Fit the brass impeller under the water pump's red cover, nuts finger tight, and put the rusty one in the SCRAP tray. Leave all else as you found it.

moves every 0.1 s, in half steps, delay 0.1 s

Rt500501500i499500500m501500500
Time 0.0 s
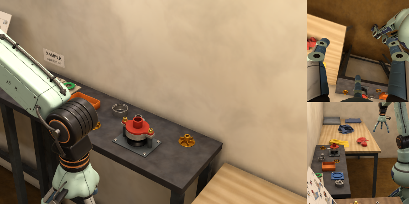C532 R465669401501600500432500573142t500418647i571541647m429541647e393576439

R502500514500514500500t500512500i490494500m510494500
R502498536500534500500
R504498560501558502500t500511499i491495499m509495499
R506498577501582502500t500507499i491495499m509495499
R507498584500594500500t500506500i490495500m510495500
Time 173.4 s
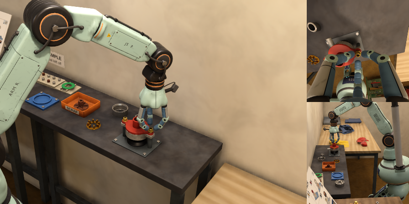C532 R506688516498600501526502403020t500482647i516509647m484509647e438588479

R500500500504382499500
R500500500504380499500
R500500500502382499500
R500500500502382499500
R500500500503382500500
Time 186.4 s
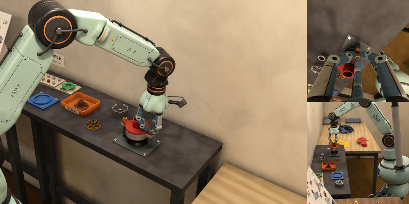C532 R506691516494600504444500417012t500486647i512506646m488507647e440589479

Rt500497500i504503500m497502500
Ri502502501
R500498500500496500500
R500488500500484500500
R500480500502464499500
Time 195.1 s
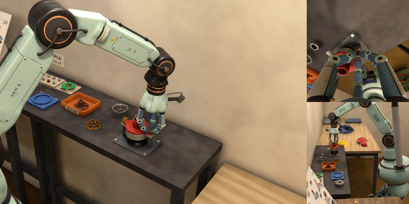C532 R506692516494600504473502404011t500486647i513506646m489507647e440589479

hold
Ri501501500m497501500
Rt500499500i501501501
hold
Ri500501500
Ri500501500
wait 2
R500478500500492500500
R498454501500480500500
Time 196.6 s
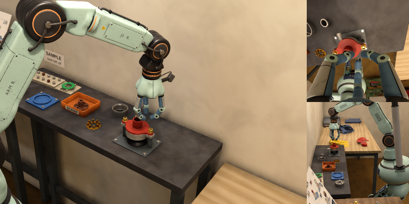C532 R501679519496600502529503404019t500482647i515509646m485509647e433585478

R452506534500404497500
R451512532500404497500
R454516532500406497500
R457520530499420498500
R466518525499442498500
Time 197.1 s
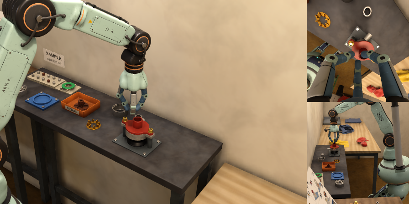C532 R488681528499600500594501465019t500482647i515509646m485509647e426582479

R481510511500468500500
hold
R500500500
hold
hold
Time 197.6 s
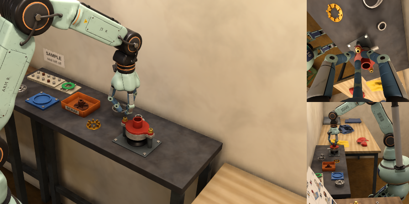C532 R483683532500600500600500492019t500482647i515509646m485509647e425582480

hold
R500520500496500493500
R498540501492500488500
R498542501495500491500
R500530500
R500516500
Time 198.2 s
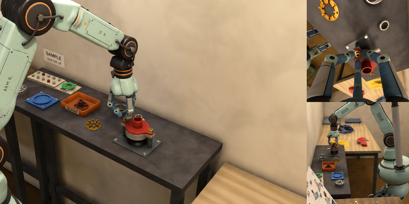C532 R483689532506600496600494492019t500482647i515509646m485509647e426583482

R500504500
hold
Rt500505500i496498500m504497500
hold
Rt500505500m505497500
Rt500505500i496498500m505497500
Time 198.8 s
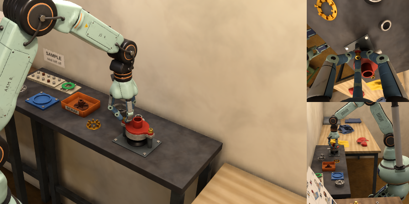C532 R483692532506600496600494492013t500486647i513507646m487507647e426583483

Rt500501499i499499499m502499499
Rt500506497i492495496m508495495
Rt500512493i485492490m515491489
Rt500515492i481490488m519489487
Rm518490488
Ri483491489
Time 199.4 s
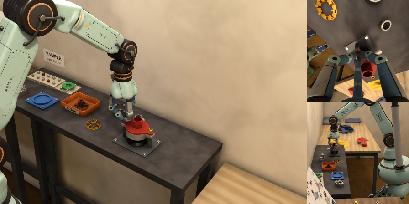C532 R483692532506600496600494492008t500488646i511506646m490506646e426583483

hold
Rt500509495i488494493m512492493
hold
R500498500500504500500
R500500500500518500500
R500500500502532499500
R500498500503538497500
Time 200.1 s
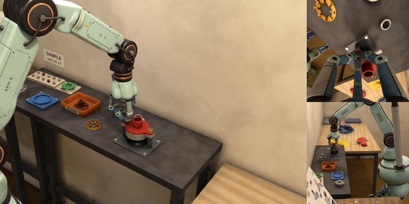C532 R483692532506600496599494486008t500488646i511506646m490506646e426584483

R500498500503540497500
R500500500502540499500
R500500500502540499500
R500498500503540497500
R500498500503540497500
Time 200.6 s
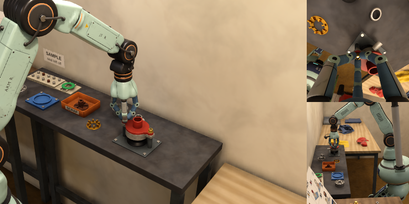C532 R483692532506600496587493451008t500488646i511506646m490506646e426584483

R500500500502540499500
R500500500502540499500
R500498500503538497500
R500498500503540497500
R501498502502540499500
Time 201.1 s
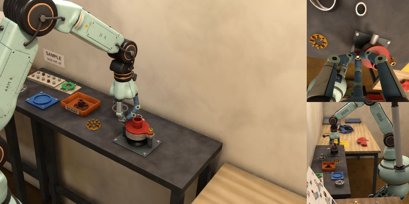C532 R483692532506600496562493422008t500488646i511505646m490506646e426583483

R501500502502536499500t500511495i486495493m511490492
R501500502502524499500t500512494i484494491m513488490
Rt500514493i482493490m515487489
Rt500514492i481493488m515486488
Ri481493489
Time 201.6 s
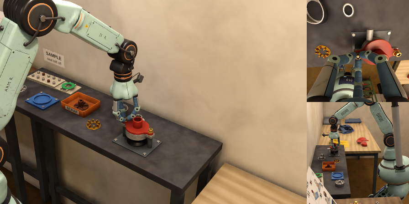C532 R483692532505600496540494408008t500488646i512505646m491507646e426584483

Rt500511495i485495492m512490492
Rt500504499i495498498m504496498
Rt500499500i501501500m499501500
Rt500497500i503502500m497501500
Rt500496500i503502500m497502500
hold
R499500498t500499500
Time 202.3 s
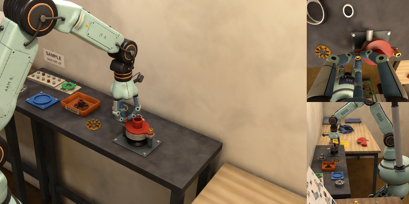C532 R483692532506600496540494408014t500485646i514506646m488509647e426584483

Rt500499500m498500500
Ri500501500
Rt500499500m498500500
Ri500502500
Rm499500500
hold
R500496500
R500480500
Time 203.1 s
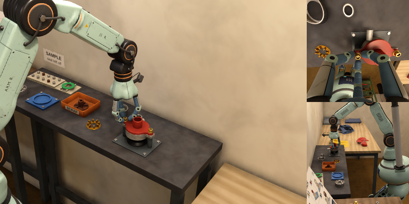C532 R483692532506600496540494409019t500483647i515509646m485509647e426584483

R499460498t500494500i505503500m495503500
R493436492501500502500t500482500i515509500m484509500
R485418486503500503500m485508500
R477414477505500506500
R471422472504500507500
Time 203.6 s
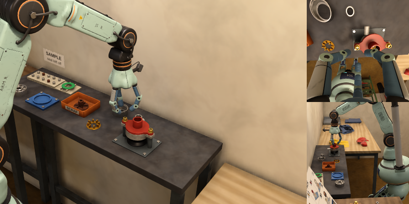C532 R482678530505600497540495409045t500469647i526515646m474515647e421580478

R475442477502500506500i502501500
R483462483501502504500
R492482491
hold
hold
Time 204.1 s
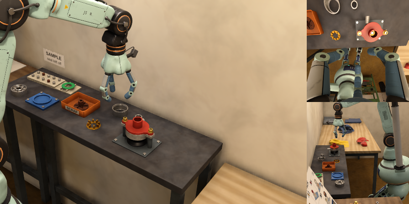C532 R476664525501600500540500408055t500465647i530518646m469518647e413575470

hold
hold
hold
hold
hold
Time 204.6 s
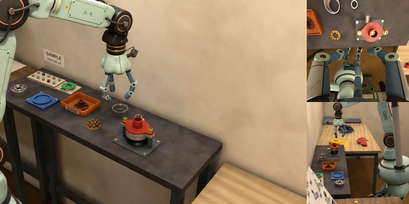C532 R476664525500600500540500408055t500465647i530518646m469518647e414575470

hold
hold
hold
hold
hold
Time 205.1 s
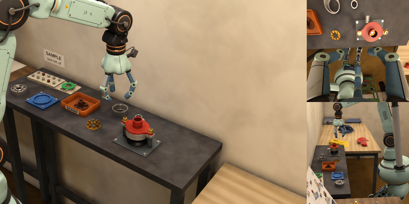C532 R476664525500600500540500408055t500465647i530518646m469518647e414575470

done
